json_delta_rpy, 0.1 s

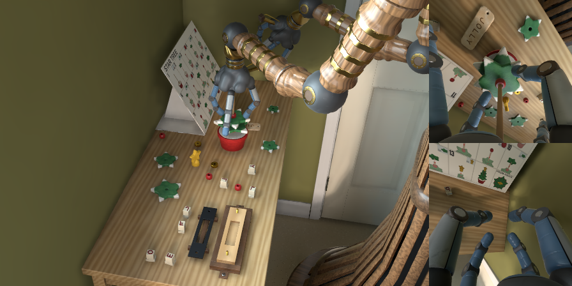R 597 -417 222, 60 -20 -78, -31 -95 1, 51, tips 0 -35 179, 35 0 179, 0 35 179, -35 0 179. L 584 -78 139, 0 0 -100, -98 -22 0, 65, tips 0 42 179, 142 0 161, 0 -42 179, -145 0 159. Base. Camera 68 1177 1034, 34 -72 -60, -91 -42 0

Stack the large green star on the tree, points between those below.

{"left": {"position": {"x": 0.2, "y": 0.1, "z": 3.6}}}
